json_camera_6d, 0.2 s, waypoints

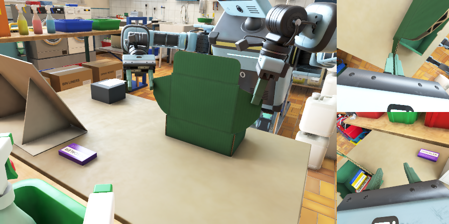R -91 -86 802, 12 85 -52, -99 3 -16, 59. L 241 -35 669, -19 89 42, 26 -36 90, 2. Base. Camera 415, 5 -92 -39
{"right": {"position": [-0.091, -0.086, 0.802], "rotation": [0.120, -0.531, -0.839, -0.986, 0.034, -0.162], "gripper": 0.059}, "left": {"position": [0.241, -0.035, 0.669], "rotation": [-0.947, -0.279, 0.160, 0.258, -0.362, 0.896], "gripper": 0.002}, "base": [0.000, 0.000, 0.000]}

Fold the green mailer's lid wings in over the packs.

{"right": {"position": [-0.081, -0.087, 0.806], "rotation": [0.113, -0.532, -0.839, -0.988, 0.033, -0.154], "gripper": 0.059}, "left": {"position": [0.231, -0.051, 0.706], "rotation": [-0.864, 0.009, -0.503, -0.472, -0.362, 0.804], "gripper": 0.000}, "base": [0.000, 0.000, 0.000]}
